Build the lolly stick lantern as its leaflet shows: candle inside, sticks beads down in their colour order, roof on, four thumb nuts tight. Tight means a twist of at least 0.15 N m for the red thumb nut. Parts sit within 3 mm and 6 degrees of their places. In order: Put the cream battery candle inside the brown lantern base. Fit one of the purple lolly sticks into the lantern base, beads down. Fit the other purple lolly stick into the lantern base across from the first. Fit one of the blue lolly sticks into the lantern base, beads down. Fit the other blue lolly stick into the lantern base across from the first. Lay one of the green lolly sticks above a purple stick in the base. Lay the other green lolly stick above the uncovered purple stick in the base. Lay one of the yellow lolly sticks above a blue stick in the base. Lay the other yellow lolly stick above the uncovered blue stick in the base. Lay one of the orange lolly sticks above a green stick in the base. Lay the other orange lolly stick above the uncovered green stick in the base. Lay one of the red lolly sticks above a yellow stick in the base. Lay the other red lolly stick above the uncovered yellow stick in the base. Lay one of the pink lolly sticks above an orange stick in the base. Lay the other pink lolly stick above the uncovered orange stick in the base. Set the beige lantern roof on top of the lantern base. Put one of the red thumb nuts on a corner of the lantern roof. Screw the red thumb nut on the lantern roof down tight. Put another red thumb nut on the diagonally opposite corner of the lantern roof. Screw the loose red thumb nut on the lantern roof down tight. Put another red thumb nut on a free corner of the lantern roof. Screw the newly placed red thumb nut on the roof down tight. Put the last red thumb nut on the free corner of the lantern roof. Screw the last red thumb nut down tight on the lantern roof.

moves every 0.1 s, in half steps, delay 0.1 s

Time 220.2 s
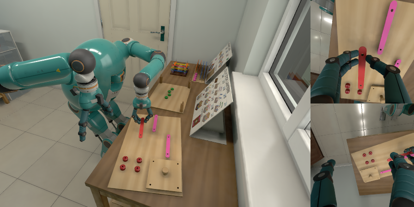C535 R450606367500600500537500593126t500425646i512574647m488574647e379568376 L488649421501600499600499497013t500516645i512485646m488485646e510589496

L543466596502482500500
L543466596502482500500
L543468596502484502500
L543468596502484502500
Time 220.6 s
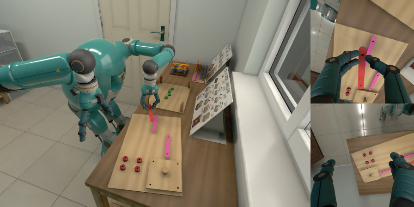C535 R450606367500600500537500593126t500425646i512574647m488574647e379568376 L497641442501600499600499510013t500516645i512485646m488485646e524585515

L542474598502482500500
L540480597502482500500
L540488599502482500500
L540496599502482500500
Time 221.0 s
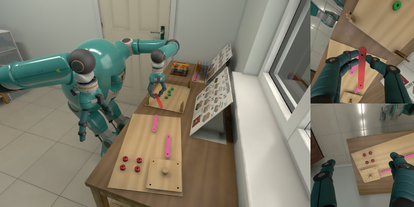C535 R450606367500600500537500593126t500425646i512574647m488574647e379568376 L507634466500600499597500524013t500516645i512485646m488485646e533583537

L540500601502482500500
L540500601502482500500
L540500601502482500500
L538500601500482502500
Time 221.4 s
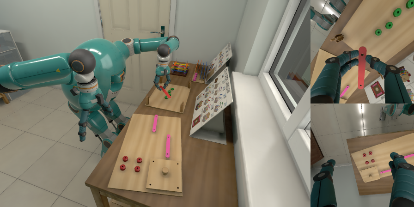C535 R450606367500600500537500593126t500425646i512574647m488574647e379568376 L516634488501600499593500538013t500516645i512485646m488485646e534583561

L538500601500482500500
L537502603502482500500
L535500602502484500500
L535500602502482500500e444478599
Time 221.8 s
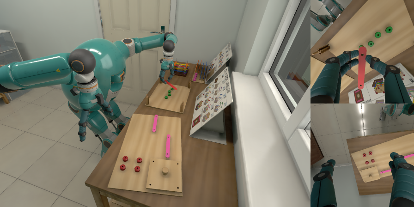C535 R450606367500600500537500593126t500425646i512574647m488574647e379568376 L525634511500600499587500550013t500516645i512485646m488485646e528582586

L535500602500482500500
L533500602500482500500
L531500602502482500500
L533500602502482500500
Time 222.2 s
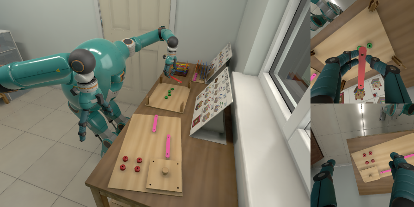C535 R450606367500600500537500593126t500425646i512574647m488574647e379568376 L531634531500600499580500560013t500516645i512485646m488485646e514577607

L533500602500482500500
L533500604500482500500
L531500604500482498500
L531500604500482498500
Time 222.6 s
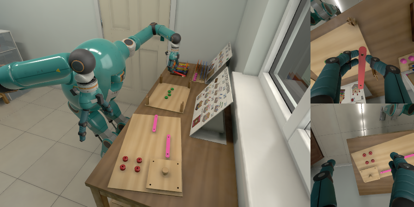C535 R450606367500600500537500593126t500425646i512574647m488574647e379568376 L539634554500600499571501571013t500516645i512485646m488485646e499572619

L529500603502482500500
L529500605502482500500e456488518
L529502605500484500500
L529500603500484500500
